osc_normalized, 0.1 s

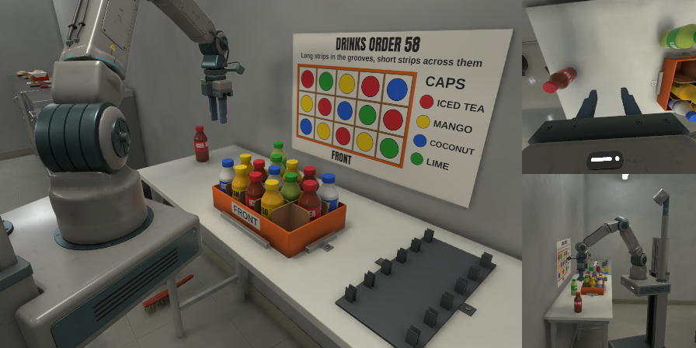R 586 156 186, -1 0 -100, -33 -94 0, 44. Base. Camera -226 -519 434, 77 50 -39, 53 -85 -2

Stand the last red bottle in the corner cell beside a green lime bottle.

[0.053, 0.141, -0.002, 0.000, 0.000, 0.000, 0.21, 0.000, 0.000, 0.000]
